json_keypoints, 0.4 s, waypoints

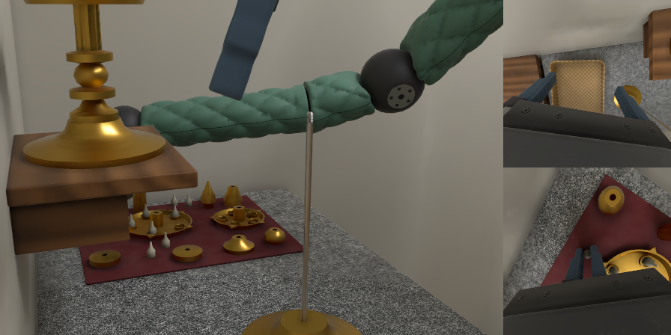R 945 -558 787, 27 -20 -94, -60 -80 0, 14. L 803 141 1154, 35 5 -93, -19 -97 -13, 110. Base. Camera 876 545 1205, -20 -94 -27, -98 21 0
{"right": {"points": [912.0, -533.8, 899.6, 954.9, -544.3, 786.7, 934.3, -571.8, 786.7]}, "left": {"points": [761.1, 134.6, 1266.6, 791.0, 77.7, 1146.2, 815.7, 204.3, 1162.8]}, "base": [0.0, 0.0, 0.000]}

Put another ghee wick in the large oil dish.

{"right": {"points": [896.6, -531.9, 924.3, 939.0, -543.3, 811.4, 919.6, -569.3, 811.4]}, "left": {"points": [761.1, 134.6, 1266.6, 791.1, 77.8, 1146.1, 815.8, 204.4, 1162.8]}}
